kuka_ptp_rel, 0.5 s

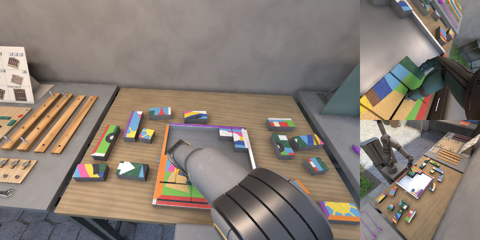R joints -100 14 -65 133 -9 56 131, 303 115 55, 0 21 -98, -1 -98 -21, 66, tips 12 0 105, 18 79 105, 4 79 105. Torso joints 495. Base. Camera 20 164 669, 70 5 -71, 7 -100 0

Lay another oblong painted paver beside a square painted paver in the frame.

PTP_REL {A1 -2.40, A2 -4.46, A3 -3.03, A4 -0.12, A5 -4.12, A6 2.97, A7 2.49}
GRIP(68.9)
SET_thumb({thumb_x 0.9, thumb_y -2.1, thumb_z 0.0})
SET_index({index_x 0.0, index_y 2.1, index_z 0.8})
SET_middle({middle_x -0.7, middle_y 2.5, middle_z 1.7})
